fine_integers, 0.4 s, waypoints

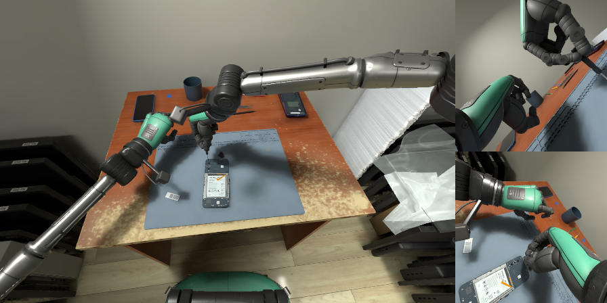R 482 66 844, -19 -4 -98, 76 62 -17, 0, tips 16 37 124, 21 50 122, 4 48 119, -9 33 67, -19 34 62. L 578 161 825, 73 -24 -63, -54 37 -76, 10, tips 17 -29 107, 18 -65 108, 7 -44 74, -10 -41 65, -21 -40 59. Base. Head 0 44. Camera 148 0 1258, 60 0 -80, 0 -100 0
48233,6561,84447,-12914,-26846,1790,0,1635,3700,12406,2069,4996,12193,406,4792,11912,-871,3283,6719,-1947,3381,6221,57779,16087,82471,-12354,20825,-8636,1039,1722,-2901,10661,1771,-6515,10763,666,-4367,7363,-955,-4068,6548,-2095,-3958,5929,0,0,0,25,7664

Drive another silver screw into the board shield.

48138,6469,84622,-12960,-26817,1792,0,1633,4410,12185,2036,4664,12078,486,4561,11831,-875,3195,6782,-1897,3340,6252,57789,16091,82463,-12370,20834,-8627,1015,1726,-2955,10570,1770,-6514,10757,666,-4370,7376,-959,-4074,6513,-2071,-3954,5926,-7,3,2,38,7662
